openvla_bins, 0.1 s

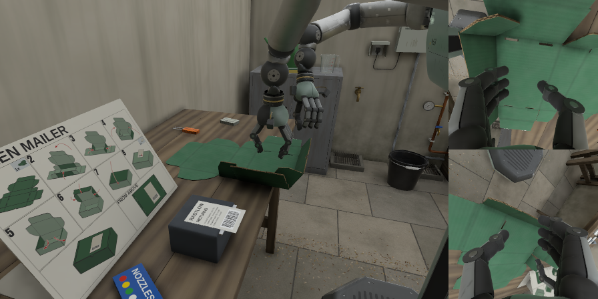R 284 -88 974, -1 100 -3, 29 -3 -96, 50, tips 0 -34 145, 23 33 147, 0 33 147, -23 33 147. L 146 -1 863, 4 89 45, -95 -10 28, 49, tips 0 34 145, 23 -33 147, 0 -32 146, -23 -33 146. Base. Camera 460, -1 -90 -43

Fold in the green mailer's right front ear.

133 128 129 122 141 131 101 128 128 128 128 128 128 128 128 128 128 128 128 131 139 133 127 130 130 99 128 128 128 128 128 128 128 128 128 128 128 128 128 128 128
